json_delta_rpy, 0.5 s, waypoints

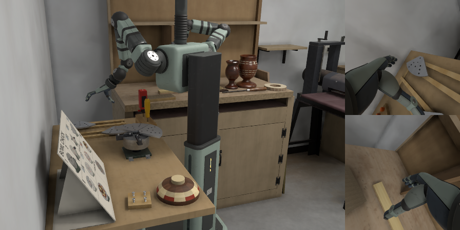R 415 -345 326, 1 -1 -100, 99 -17 1, 81, tips 13 -10 103, 18 89 104, 3 90 105, -11 90 102. L 422 242 156, 9 6 -99, -72 -68 -10, 81, tips 13 31 89, 18 -111 89, 4 -111 90, -11 -111 87. Base. Camera -1006 1254 654, 63 -71 -32, -75 -66 1

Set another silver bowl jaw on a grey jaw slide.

{"right": {"position": {"x": 1.1, "y": 0.7, "z": -0.2}, "rotation": {"roll": -0.1, "pitch": 0.0, "yaw": 0.0}}, "left": {"position": {"x": 57.6, "y": 26.5, "z": -49.4}, "rotation": {"roll": -0.1, "pitch": 1.2, "yaw": -31.9}, "thumb": {"thumb_x": 0.1, "thumb_y": 0.0, "thumb_z": 0.1}, "index": {"index_x": 0.0, "index_y": -0.6, "index_z": -0.5}, "middle": {"middle_x": 0.0, "middle_y": -0.6, "middle_z": -0.7}, "ring": {"ring_x": 0.8, "ring_y": 0.6, "ring_z": 0.7}}, "base": {"forward": -0.1, "left": 0.1, "turn_left": 0.0}}
